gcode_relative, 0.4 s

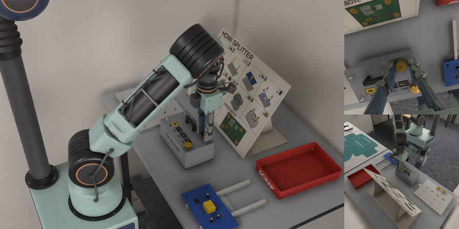R 457 181 961, 1 0 -100, 1 -100 0, 31. Base. Camera -137 -770 1970, 34 69 -64, 89 -45 0

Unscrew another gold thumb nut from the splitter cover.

G91 G1 X-0.2 Y1.1 Z0.1 A0.0 B0.0 C-18.6 S30.6
